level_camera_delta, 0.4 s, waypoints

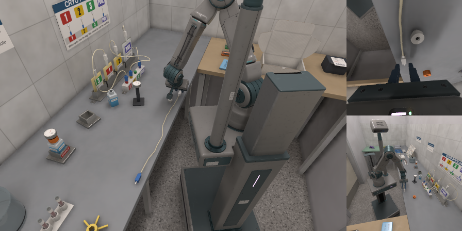R 55 674 923, 18 80 56, -95 0 31, 24. Base. Camera 711, 2 69 73, 100 -3 0

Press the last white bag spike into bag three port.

R500526499500499500500 B500500500
